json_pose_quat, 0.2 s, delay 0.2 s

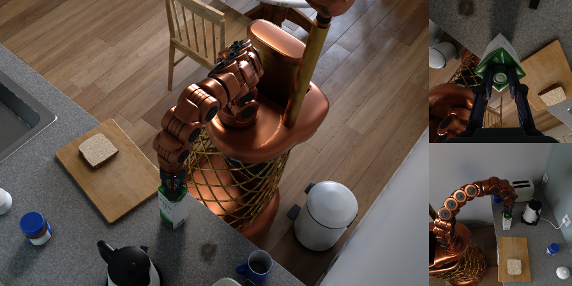R 534 110 241, 0 0 -100, 71 -71 0, 26. Camera 1008 565 1524, -44 -30 -84, -64 77 6
{"arm": {"position": [0.534, 0.110, 0.241], "rotation": [0.000, 0.924, 0.382, 0.000], "gripper": 0.026}}

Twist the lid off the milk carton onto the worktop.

{"arm": {"position": [0.534, 0.110, 0.232], "gripper": 0.000}}
